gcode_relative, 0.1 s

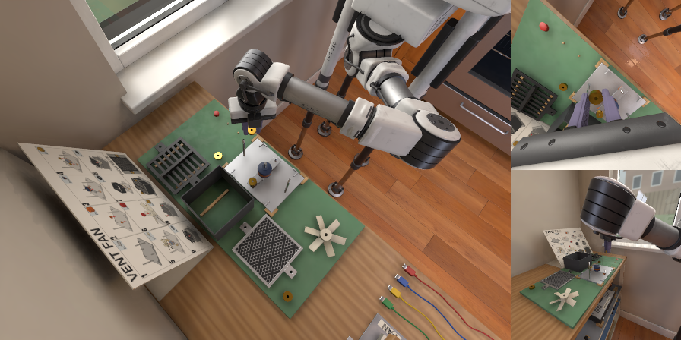R 608 -88 963, 0 -1 -100, -81 58 -1, 24. Base. Camera 896 201 1625, -29 -27 -92, -71 70 2

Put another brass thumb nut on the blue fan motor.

G91 G1 X-5.7 Y21.8 Z-0.8 A0.4 B0.1 C9.8 S0.4
